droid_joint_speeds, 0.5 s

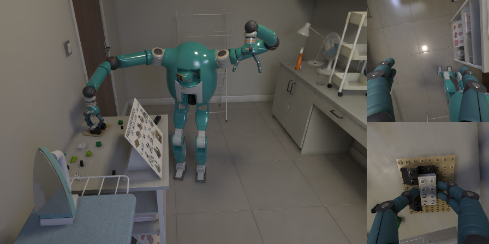R joints 82 79 -82 59 -77 70 -89, 533 -549 795, -1 -2 -100, -7 -100 2, 36, tips 0 -27 145, 12 27 147, -12 27 146. L joints 86 114 -28 117 -61 102 -52, 359 379 1152, 22 0 -97, 0 -100 0, 126, tips 0 75 145, 12 -74 147, -12 -74 147. Torso joints 428. Base. Camera 1831 260 1618, -86 -15 -49, -17 99 -1

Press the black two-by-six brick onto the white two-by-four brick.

[0.12, 0.27, 0.03, 0.58, -0.09, 0.09, 0.37, 0.67, 0.000, 0.000, 0.000, 0.000, 0.000, 0.000, 0.000, 0.000, 0.000, 0.00, 0.00, 0.00, 0.00, 0.00, 0.00, 0.00, 0.00, 0.000, 0.000, 0.000, 0.000, 0.000, 0.000, 0.000, 0.000, 0.000, 0.000, 0.000, 0.000, 0.000]
